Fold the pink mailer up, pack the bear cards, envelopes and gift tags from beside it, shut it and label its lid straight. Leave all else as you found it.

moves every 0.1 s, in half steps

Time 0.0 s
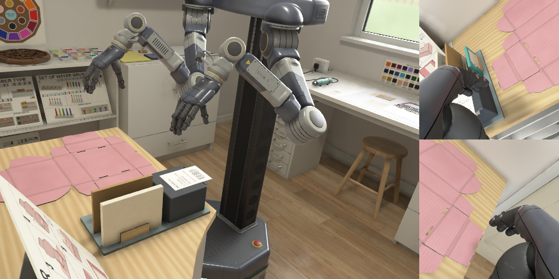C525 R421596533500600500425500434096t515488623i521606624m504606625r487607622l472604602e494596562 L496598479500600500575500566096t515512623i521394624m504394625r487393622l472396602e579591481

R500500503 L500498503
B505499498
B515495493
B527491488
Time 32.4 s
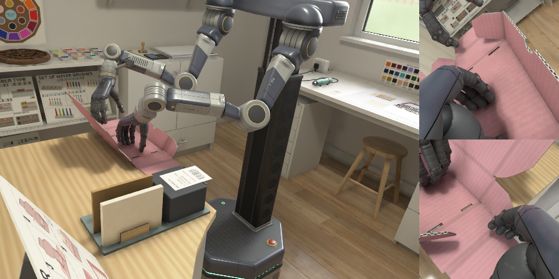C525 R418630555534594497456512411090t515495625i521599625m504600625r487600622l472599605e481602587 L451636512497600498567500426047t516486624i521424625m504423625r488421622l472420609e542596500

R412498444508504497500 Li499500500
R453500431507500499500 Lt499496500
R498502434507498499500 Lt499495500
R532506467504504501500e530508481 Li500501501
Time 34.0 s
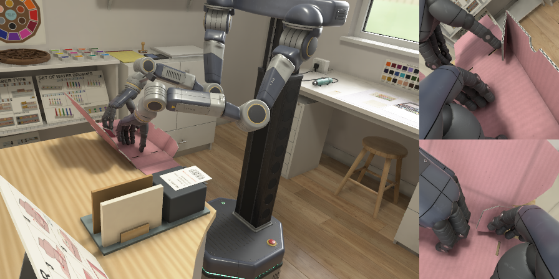C525 R437630531518595475419500441089t514495625i521598626m504599625r487600621l472599605e510612594 L451636512497600498567500426047t515486624i521424625m504423625r488421622l472420609e542596500

hold
hold
R500500500
Rt501500499i500501499
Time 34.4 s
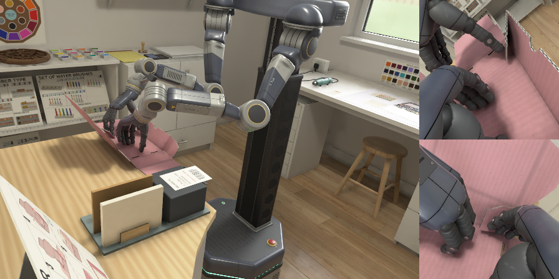C525 R438631530518595475419500441089t515495625i522599626m504599625r487600621l472599605e510612594 L451636512497600498567500426047t515485624i521423625m504423625r488421622l472420609e542596500

Lt500497500
Rt501499499
hold
Ri500501500
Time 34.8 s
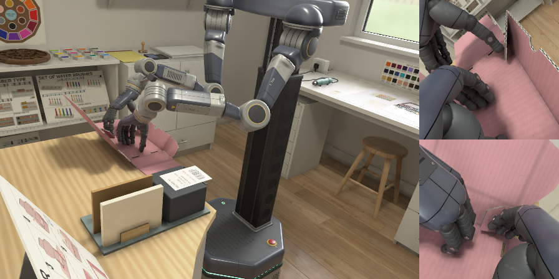C525 R438631530518595475419500441089t516495624i521599625m504599625r487600621l472599605e510612594 L451636512497600498567500426047t515485624i521423625m504423625r488421622l472420609e542596500

hold
Rt500499500
hold
hold
R496502504
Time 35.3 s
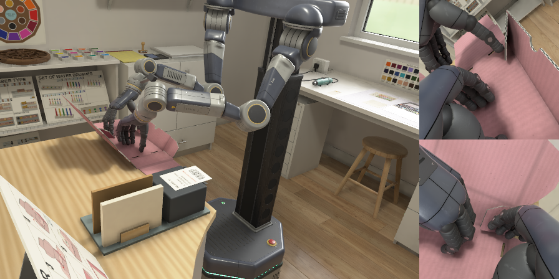C525 R438631530518595475419500441090t516495624i521599625m504599625r487600621l472599605e510612594 L451636512497600498567500426047t515485624i521423625m504423625r488421622l472420609e542596500

R477500528
R456496555499500499500t500499501
R448492567490502493500
R449490565482504487500
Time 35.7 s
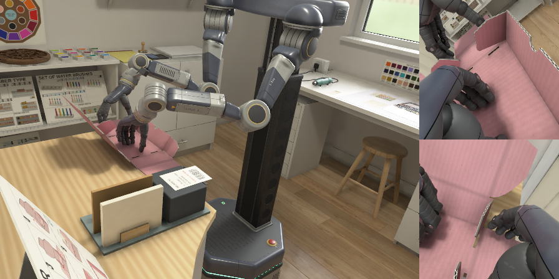C525 R428629541521593470418500442091t516493625i521600625m504599625r487600621l472599605e506612594 L451636512497600498567500426047t516485624i521423625m504423625r488421622l472420609e542596500

R461488548482498487500t500501500
R475488526486494489500
R487490510491496494500
hold
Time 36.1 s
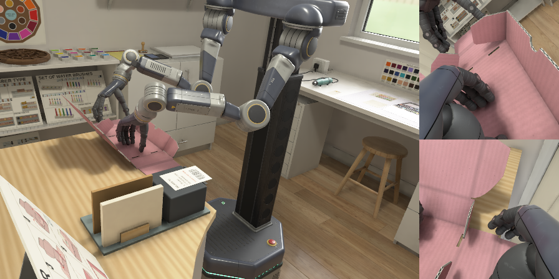C525 R424627546528588463420500440090t516494625i521600625m504599625r487600621l472599605e500610591 L451636512497600498567500426047t516485624i521424625m504423625r488421622l472420609e542596500

hold
hold
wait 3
R499502499
hold
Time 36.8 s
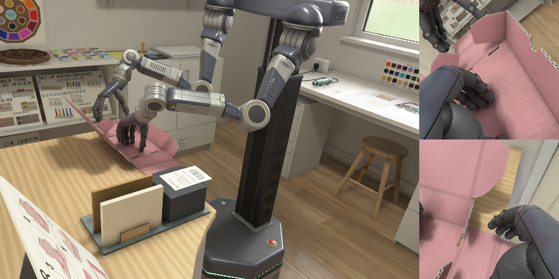C525 R424627546528588463420500440091t516494625i521600625m504599625r487600621l472599605e500610592 L451636512497600498567500426047t516485624i521424625m504423625r488421622l472420609e542596500

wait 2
Rt499499500i500501500
Rt500492498i500510496m500505498r500502499l500501500
Rt500482492i499516492m500516493r500511496l500506497
Rt501475486i500523486m500520490r500517493l500511493
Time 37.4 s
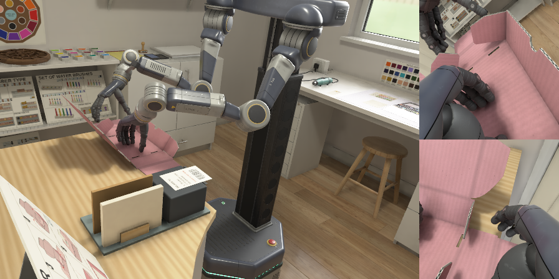C525 R424627546528588463420500440096t516481620i521613619m504610621r487607619l472604603e500610591 L451636512497600498567500426047t516485624i521424625m504423625r488421622l472420609e542596500

Rt500479486i500521486m500519489r500525486l499517487
Rt498488489m500516489l498517485
Rt499495494r500511492
Rr500505496
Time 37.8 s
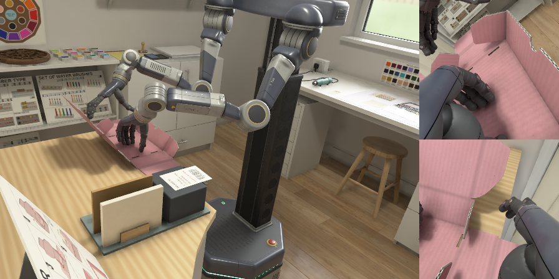C525 R424627546528588463420500440096t515464606i521630607m504630608r487629606l470621588e500610591 L451636512497600498567500426047t516485624i521424625m504423625r488421622l472420609e542596500

Rl499504495
Rt505502505m500496506r499496505l498492508
Rm500494506r499489507l499493508
Rt504503505m499490506r498487507l498492507
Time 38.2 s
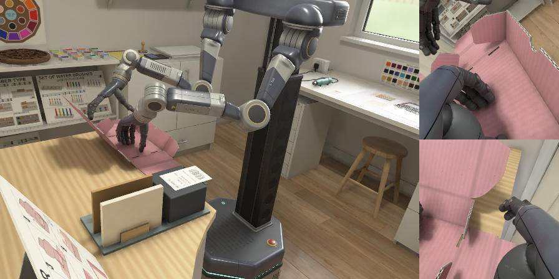C525 R424627546528588463420500440096t519466611i521630607m504625614r486622611l469615595e500610591 L451636512497600498567500426047t516485624i521424625m504423625r488421622l472420609e542596500

Rt498503503m498490505r497487506l497489508
Rm499491505r495486505l496488508
Rm499491504r496486504l496488507
Rm500491504r499486503l497487506
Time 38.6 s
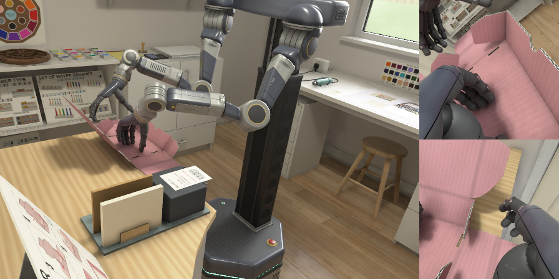C525 R424627546528588463420500440096t517468614i521630607m502613619r481605617l464600604e500610591 L451636512497600498567500426047t516485624i521424625m504423625r488421622l472420609e542596500

Rm500491504r501486502l498487505
Rm500491503r502486501l498487504
Rm500490503r502487500l501487503
Rm500490503r502487500l503488502
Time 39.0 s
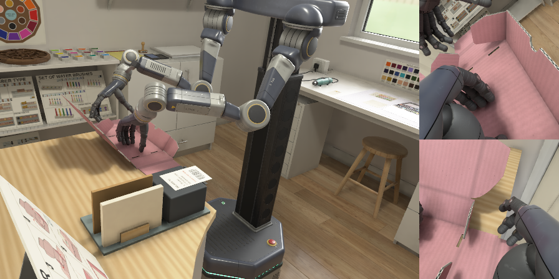C525 R424627546528588463420500440096t517468614i521630607m502600624r484586618l463582610e500610591 L451636512497600498567500426047t516485624i521424625m504423625r488421622l472420609e542596500

Rm501490502r501487499l505489501
Rm501490502r501487498l505489500
R496500499494496494500m501489501r502487497l505489500
R486502494487486484500m500490501r502488496l504489499
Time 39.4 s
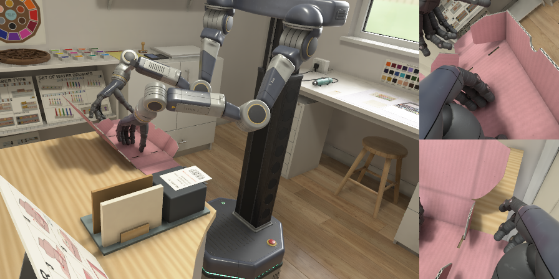C525 R423627546532586461422501438096t517468613i521630607m504587626r486569616l469568610e499610591 L451636512497600498567500426047t515485624i521423625m504423625r488421622l472420609e542596500

R479504493482482479500m500489501r502488496l504489498
R477502492479480479500m500490500r501489495l504489497
R479502490479480479500m500489499r501489494l505490497
R479502490479480479500m500489499r501490494l505490496
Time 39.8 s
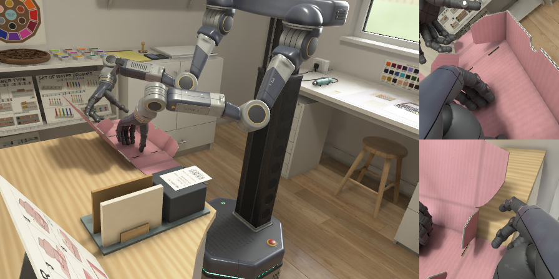C525 R419627543552572455433502426096t517468614i521630607m503573626r487554609l475554607e486604587 L451636512497600498567500426047t516485624i521423625m504423625r488421622l472420609e542596500

R480502489479482479500m501490499r502490493l504490495
R480502489479482479500r502491493l504490495
R490508484486482480500r501492492l504491494
R507516473499482484500m500499500r501492492l504491494
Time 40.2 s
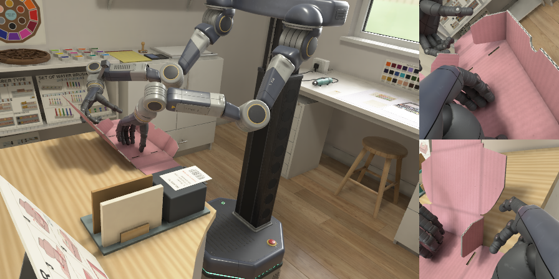C525 R417628540569557455445502417096t517468613i521630607m504565625r489542599l479541599e471596588 L451636512497600498567500426047t516486624i521424625m504423625r488421622l472420609e542596500

R522518463507486490500r501493492l503492493
R532516456507492493500r501494491l503492493
R541512470r501494491l504495494e530510479
R545506503497502503500r501495491l503497495
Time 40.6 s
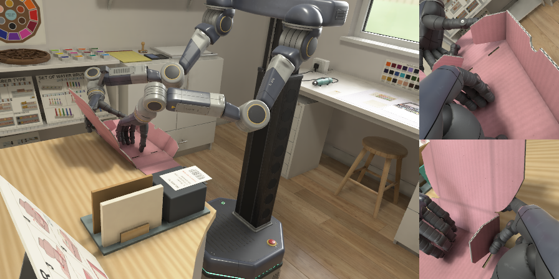C525 R424631534574555461449507414096t517468613i521630607m504565625r491534587l482531591e472595586 L451636512497600498567500426047t516486624i521424625m504423625r488421622l472420609e542596500

R547504518493508510500r501495491l503499496
R548506520487514516500m499500500r500496491l502500496
R540510511483520520500m499500499r500497491l502500497
R527512501479522521500r500499493l502500496
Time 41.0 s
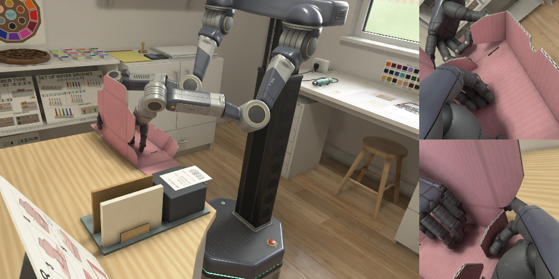C525 R433633537560559446438491422096t517468613i520631607m503564625r491530576l482530586e490606587 L451636512497600498567500426047t516486624i521424625m504423625r488421622l472420609e542596500

R518510493482522518500r500500494l502500496
R514506491489518509500m501501501r500501495l502500496
R513504490494514503500m502503503r500501496l502500496
R510502490497512500500t501501501m502503503r500502496l502500496
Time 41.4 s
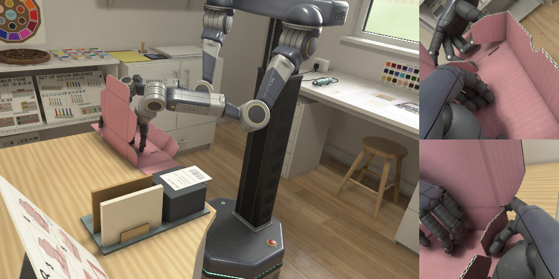C525 R434634535548558434429482432096t515467612i519631606m505565626r491531570l482529580e502611591 L451636512497600498567500425047t516486624i521424625m504423625r488421622l472420609e542596500

R510500490501508496500t502503503m502503503r499502496l502501496
R508500489507504487500t503505504m500502501l501501497
R508500489513502484500t504504503m498500499l501501497 Lt500494500
R507500487513502484500t505499500m498499498l501501496 Lt501493500i500499501m500501500
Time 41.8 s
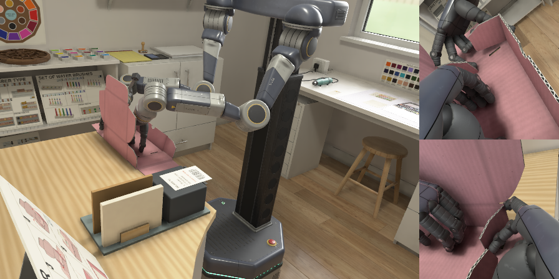C525 R436634535552558437426493433096t511474617i521631606m504566627r491533567l482529575e504611591 L451636512497600498567500426048t514487624i521426625m504423625r488421622l472420609e542596500

R506506489510502487500t508498499m499498498l502501496
R504514490506502491500
R504514493t507496498l501501496 Li500498500
R506514494 Lt501494500m500499500
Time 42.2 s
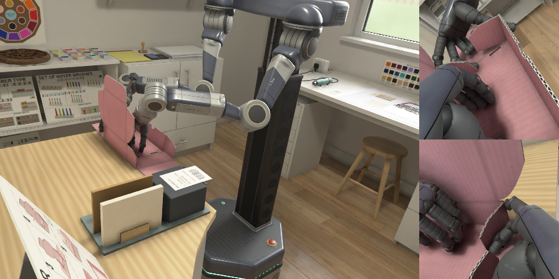C525 R436635535554558438426497433096t513469613i521631606m504565625r491533566l481530571e503610590 L451636512497600498567500426047t514487624i521425625m504424625r488421622l472420609e542596500

R506514494504500496500t506500501m499500501l501501496 Lt501495500i500498500
Rt506502502m499500502l501501496 Lt501496500
Rm498500502l502501496
Rt506501501l502502496
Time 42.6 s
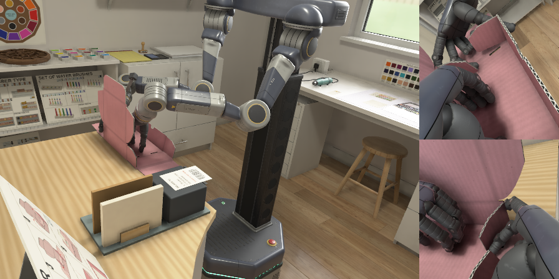C525 R436635535554558438426498433096t513470615i521631606m504564625r491533566l481531567e502610590 L451636512497600497567500426048t514487624i521425625m504423625r488421622l472420609e542596500

Lt501495500
L503514500
L506498497501502499500t501498500i500495501m500497500r500497500l500497500
L510478493501504499500t501504500i500491501m500493500r500493500l501496500
Rt503499500m500502501l500502498 L528450480501500501500t500509500i500489500m500491500r500491500l500491500
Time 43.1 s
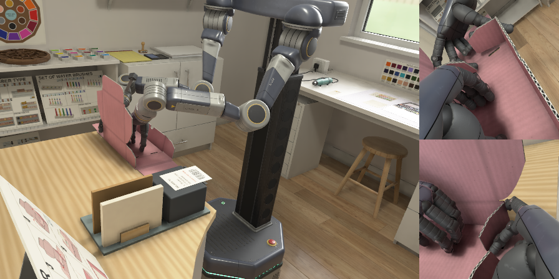C525 R435635534554557438426498433096t514470614i521631606m504563625r491533566l481532565e503610590 L452634511498600498566500425051t515486624i521420626m504419625r488418622l472417609e542595499

Rt503500500m500504501 L549434470503492500500t500508500m500493500
Rt502500500m499506501l499502499 L566440470506478494500e551510480
Rt502501501m498506502l499502499 L573450474508466491500
Rt501502502m497507503l500503498 L579460480511460491500
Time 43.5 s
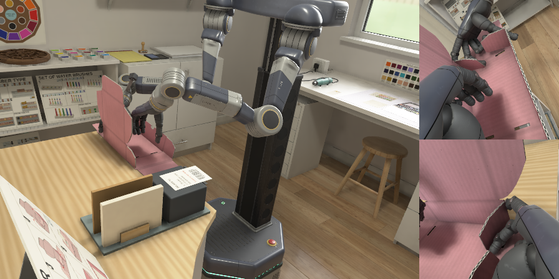C525 R436635534554558439426498433096t513469614i521632606m505564624r490533567l479534563e503610590 L465621505500600501577501436066t515494624i521413625m504413625r488412622l472410609e553598496

Rm496506503l501502498 L583468487513458490500
L588484500514458491500
L591498511513460493500
L591502517513462493500
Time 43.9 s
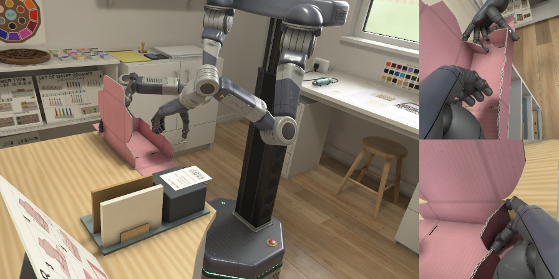C525 R436634534554557438426498433096t513474617i520632605m503565625r490533567l480536561e503610590 L484617505503599512593501463066t515494624i521413625m504413625r488412622l472410609e568608504

L588508517511464494500
L575530515510470496500
L558552515508478494500
L535574513504488496500
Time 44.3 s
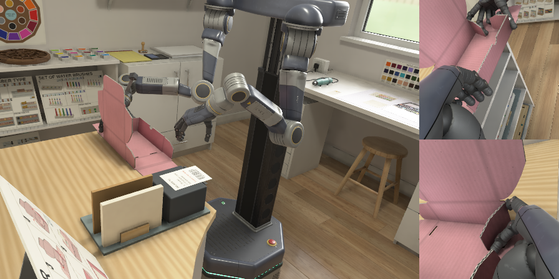C525 R436634534554557438426498433096t512474617i520632606m503565625r490533567l480536561e503610590 L501623509502598520599501486066t515494624i521413625m504413625r488412622l472410609e578617524

L514578508
L504550504
L501516501
hold
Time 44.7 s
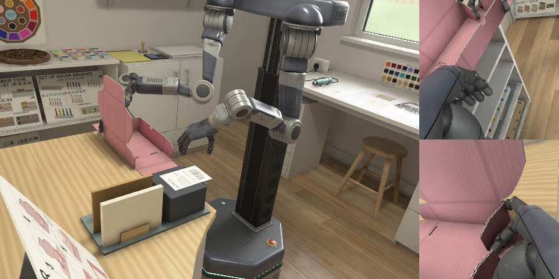C525 R436634534554557438426498433096t512473616i520632606m503565625r490533567l480536561e503610590 L503634510503598521599500488066t515494624i521413625m504413625r488412622l472410609e580619535

hold
L490498490500502500500t500499500i500501500m500501500r500501500l501501500
L482498479500504500500
L482498479
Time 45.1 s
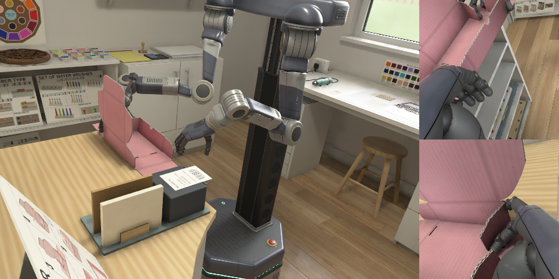C525 R436634534554557438426498433096t512473616i520632606m503565624r490533567l480536561e503610590 L500633507503598520599500486064t515493624i521413625m504413625r488413622l473411609e579618531

L484498485
L480500483500496500500
L470500479500492500500
L462498473500488500500
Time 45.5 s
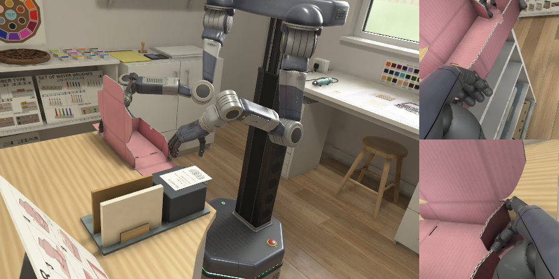C525 R436634534554557438426498433096t513473616i520632606m503565624r490533567l480536561e503610590 L495633503503598521599499490064t515493624i521413625m504414625r488413622l473411609e578617524

L456496470499484501500e489488458
Rt502495497m501500501l502498501 L449494478500482503500m500499500
Rm502501502 L443494489501482501500
Rt503495497l502498501 L443494506500484500500
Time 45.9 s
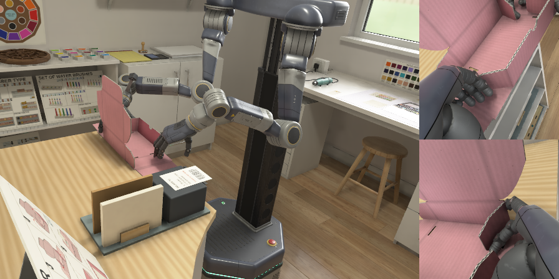C525 R436635534554557438425498434096t515469614i521632606m505563624r491533567l481534562e503610590 L483632499500598521600500503064t515493624i521414625m504414625r488413622l473411609e574614515

Rt501498499m501502503l501499502 L449496523499484501500
Rm499504503l501499503 L461496537499486501500
Rt501499499m497506503 L473498538500486500500i500499500
Rm496507503l501500502 L492500503504486501500
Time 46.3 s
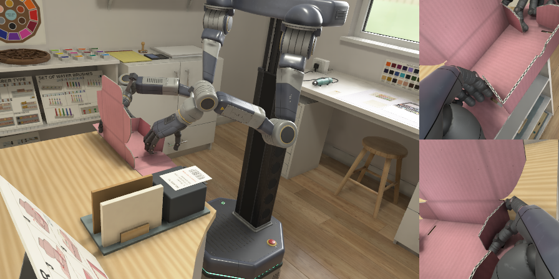C525 R436635534554558438425498433096t515468613i521632606m505563625r491533568l481533564e503610590 L475632505497598521599500514064t515493624i521414625m504413625r488413622l473411609e570614515

Rt502499499m496509503r500500499l501501501 L510498459510488501500
Rt502501501m496509503l501502499 L511494429513490496500i500498500
Rt501502502m496510503l501501499 L504490417514490489500i500499500
Rt500503502m496510503 L495492411511490486500
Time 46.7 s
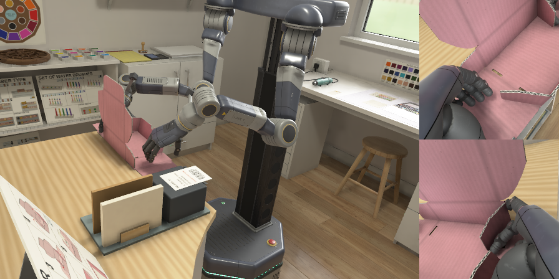C525 R436634534554557438426498433096t515469614i520632606m503565625r491533567l481534563e503610590 L476630489500595531597493522065t515493624i521413625m504413625r488413622l473411609e568610508

L487496414508492486500
L464500425507496487500
L445500442504498490500
L435500480500500492500
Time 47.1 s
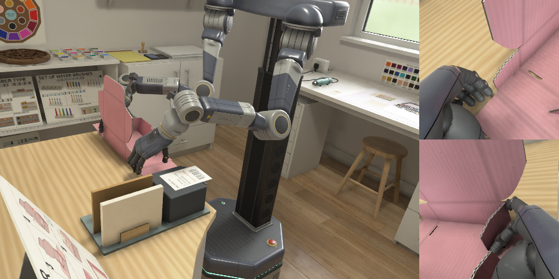C525 R436634534554557438426498433096t514468613i520632606m503565625r491533567l481534563e503610590 L468630475508593535595483524065t515493624i521413625m504413625r488413622l473411609e557599495

L438500514499500493500e450464485
L469500534500498497500
L506498540500492500500
L528502545497484503500
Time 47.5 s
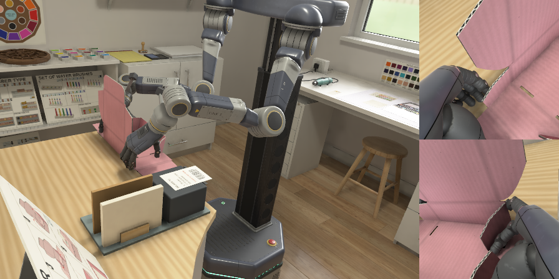C525 R436634534554557438426498433096t514468613i520632606m503565625r491533567l481534563e503610590 L463630482509593535594481528065t515493624i521413625m504413625r488413622l473411609e553597495

L536504549496476507500i500501500
L527506558494470511500
L512506559493466513500
L487502552493464513500
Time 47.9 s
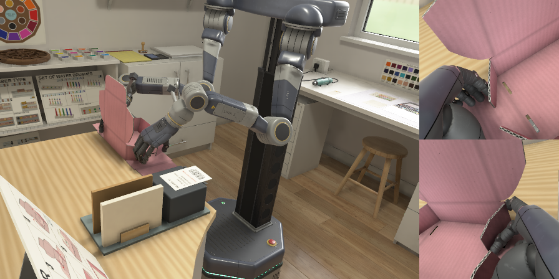C525 R436634534554557438426498433096t514468613i520631606m503565625r491533567l481534563e503610590 L467631494492595531585491551065t515493624i520412625m504413625r488413622l473411609e563609507

L466500548492466514500i501503500
L459504547492474511500
L463508545494482509500
L468508541
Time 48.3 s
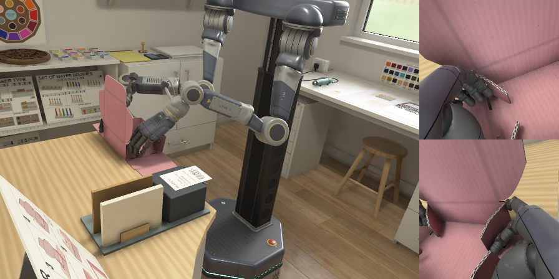C525 R436634534554557438426498433096t514468613i520631606m503565625r491533567l481534563e503610590 L459632503479595523575500566063t513492624i521415625m504413625r488413622l473411609e563613515

L473506535500498500500t502501500i501499501
L483502520t502501500
Lt502502500i500498500
L500500500
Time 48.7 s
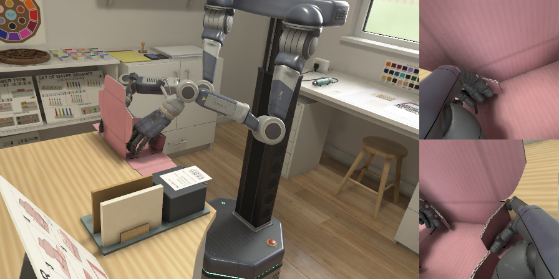C525 R436634534554557438426498433096t514468613i520632606m503565625r491533567l481534563e503610590 L456632507479595523575500567064t515492624i521414626m504413625r488413622l473411609e560612515

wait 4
Li500498500
hold
hold
hold
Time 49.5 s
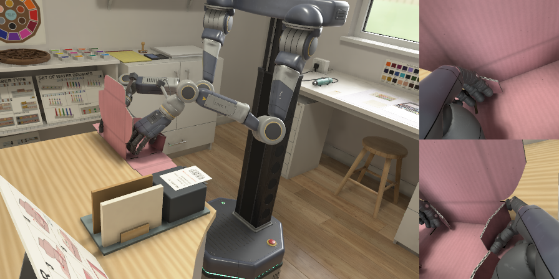C525 R436634534554557438426498433096t514468613i520632606m503565625r491533567l481534563e503610590 L456632507479595523575500566064t515493624i521413626m504413625r488413622l473411609e560612515

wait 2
L504500496t500502500
L523498472i500499499
L542496446501500501500e533508498
L555494436509498508500e544512507
